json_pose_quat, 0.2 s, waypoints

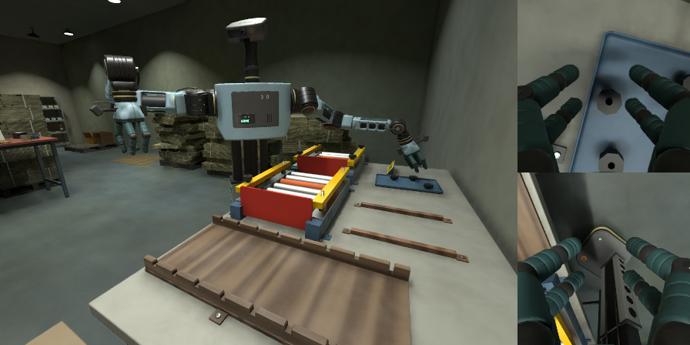R 332 -418 261, 0 0 -100, -78 -63 0, 39, tips 19 -28 131, 19 28 131, -19 28 131, -19 -28 131. L 173 785 68, 21 45 -87, 90 -43 0, 45, tips 19 31 131, 19 -30 131, -19 -30 131, -19 30 131. Base. Camera 1086 -191 379, -94 19 -28, 20 98 -3
{"right": {"position": [0.332, -0.418, 0.261], "rotation": [0.000, -0.903, 0.429, -0.001], "gripper": 0.039, "thumb": [0.019, -0.028, 0.131], "index": [0.019, 0.028, 0.131], "middle": [-0.019, 0.028, 0.131], "ring": [-0.019, -0.028, 0.131]}, "left": {"position": [0.173, 0.785, 0.068], "rotation": [0.136, -0.816, -0.517, -0.218], "gripper": 0.045, "thumb": [0.019, 0.031, 0.131], "index": [0.019, -0.030, 0.131], "middle": [-0.019, -0.030, 0.131], "ring": [-0.019, 0.030, 0.131]}, "base": [0.000, 0.000, 0.000]}

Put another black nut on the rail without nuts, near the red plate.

{"right": {"position": [0.332, -0.419, 0.261], "rotation": [-0.001, -0.903, 0.429, -0.002]}, "left": {"position": [0.175, 0.784, 0.065], "rotation": [0.144, -0.801, -0.540, -0.214], "thumb": [0.019, 0.030, 0.131]}}
